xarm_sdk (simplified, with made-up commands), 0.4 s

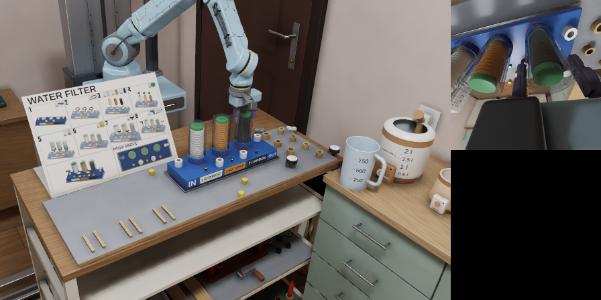R 564 173 960, -1 0 -100, -2 100 0, 60. Base. Camera 1548 -616 1584, -69 52 -51, 58 81 5
arm.set_servo_cartesian([564.2, 172.9, 959.7, 179.8, -0.5, -179.0])
arm.set_gripper_position(712)
base.move(0.0, 0.0, 0.0)

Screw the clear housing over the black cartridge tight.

arm.set_servo_cartesian([578.7, 171.4, 959.4, 179.4, -0.7, -154.7])
arm.set_gripper_position(848)
